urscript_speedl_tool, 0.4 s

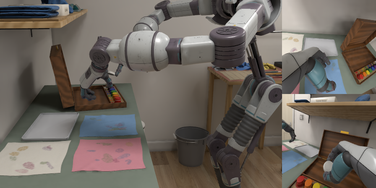R -167 386 1725, -18 85 -49, -90 -35 -27, 41, tips 22 26 153, 29 87 155, 6 87 154. L -176 375 1322, 33 67 67, 88 -47 3, 66, tips 21 -15 153, 30 -101 154, 5 -101 154. Base. Camera 553, 0 29 96, 100 0 0

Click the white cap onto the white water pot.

speedl(in_tool([-0.127, -0.038, -0.028, 0.23, -0.29, 0.10]), a=5) # right
rq_move(200) # right
set_thumb([0.000, 0.000, 0.000]) # right
set_index([0.000, 0.000, 0.000]) # right
set_middle([0.000, 0.000, 0.000]) # right
speedl(in_tool([-0.047, 0.011, -0.014, 0.30, -0.47, 0.14]), a=5) # left
rq_move(114) # left
set_thumb([0.000, 0.000, 0.000]) # left
set_index([0.000, 0.000, 0.000]) # left
set_middle([0.000, 0.000, 0.000]) # left
set_base([0.000, 0.000, 0.000])
